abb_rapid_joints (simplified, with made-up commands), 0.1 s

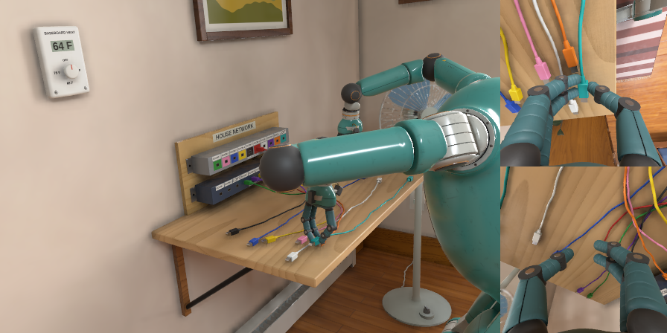R joints 112 79 -94 104 95 -76 4, 518 -302 124, 10 -7 -99, 72 69 2, 29, tips 0 -24 146, 12 23 147, -12 23 146. L joints 86 68 -73 131 78 -88 68, 379 197 43, 5 11 -99, -97 26 -2, 8, tips 0 13 145, 12 -12 146, -12 -13 147. Torso joints 432. Base. Camera -142 1121 553, 60 -75 -27, -80 -60 -9
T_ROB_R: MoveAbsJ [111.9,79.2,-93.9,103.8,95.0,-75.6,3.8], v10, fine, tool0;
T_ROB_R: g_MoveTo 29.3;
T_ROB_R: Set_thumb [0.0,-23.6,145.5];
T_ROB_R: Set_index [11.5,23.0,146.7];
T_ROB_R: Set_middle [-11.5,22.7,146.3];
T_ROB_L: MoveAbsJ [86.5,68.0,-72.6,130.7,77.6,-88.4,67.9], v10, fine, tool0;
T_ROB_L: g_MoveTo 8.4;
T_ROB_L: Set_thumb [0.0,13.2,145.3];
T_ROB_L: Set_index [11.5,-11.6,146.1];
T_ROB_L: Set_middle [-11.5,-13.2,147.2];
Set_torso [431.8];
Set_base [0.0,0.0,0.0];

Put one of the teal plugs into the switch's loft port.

T_ROB_R: g_MoveTo 29.4;
T_ROB_R: Set_thumb [0.0,-24.3,145.8];
T_ROB_R: Set_index [11.5,23.6,146.5];
T_ROB_R: Set_middle [-11.5,23.0,146.5];
T_ROB_L: MoveAbsJ [87.4,66.9,-72.9,127.4,77.2,-87.5,56.5], v150, fine, tool0;
T_ROB_L: g_MoveTo 0.0;
T_ROB_L: Set_thumb [0.0,-3.5,137.6];
T_ROB_L: Set_index [11.5,-0.1,141.4];
T_ROB_L: Set_middle [-11.5,1.9,141.1];
